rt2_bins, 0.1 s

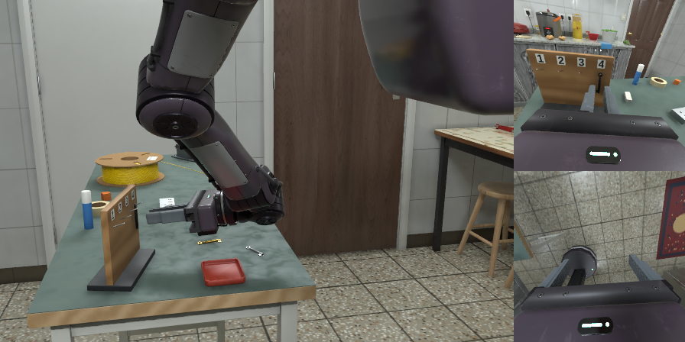R 550 -348 352, 0 0 -100, 0 -100 0, 110. L 572 369 86, 18 98 -14, 98 -18 0, 16. Camera -351 287 397, 96 -12 -24, -12 -99 -1

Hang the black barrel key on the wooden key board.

0 128 128 128 128 128 128 0 129 133 127 128 128 128 219
